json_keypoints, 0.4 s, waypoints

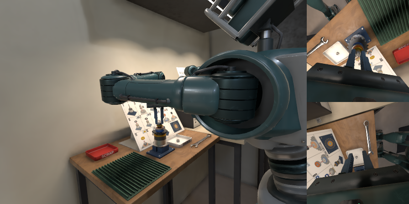R 409 -238 1070, -1 -1 -100, -100 0 1, 28. L 443 16 1036, 0 0 -100, 73 68 0, 16. Base. Camera -59 558 1227, 70 -71 -13, -72 -70 -6
{"right": {"points": [410.6, -236.9, 1190.3, 433.3, -238.0, 1070.1, 385.6, -238.2, 1070.6]}, "left": {"points": [442.7, 16.2, 1156.4, 455.9, 28.5, 1036.4, 429.6, 3.8, 1036.4]}, "base": [0.0, 0.0, 0.000]}

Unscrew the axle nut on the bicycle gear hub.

{"right": {"points": [410.6, -236.6, 1189.7, 433.4, -237.5, 1069.5, 385.7, -237.7, 1069.9]}, "left": {"points": [442.4, 16.5, 1156.7, 441.1, 30.1, 1036.6, 444.4, 2.2, 1036.7]}, "base": [-0.5, 0.3, 0.000]}
